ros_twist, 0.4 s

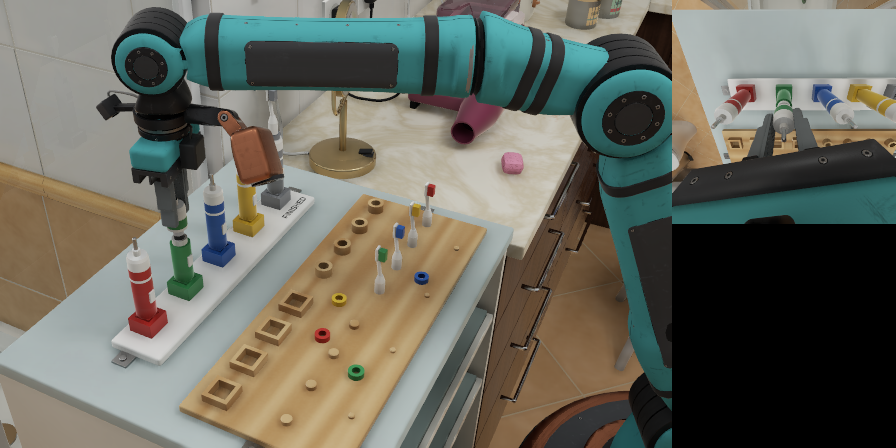R 673 465 140, 0 0 -100, 43 -90 0, 26. Camera -32 1012 735, 51 -64 -58, -78 -63 1

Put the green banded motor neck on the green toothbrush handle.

twist: {linear: {x: 0.000, y: 0.001, z: -0.022}, angular: {x: 0.00, y: 0.00, z: 0.00}}
gripper: {position: 0.000}
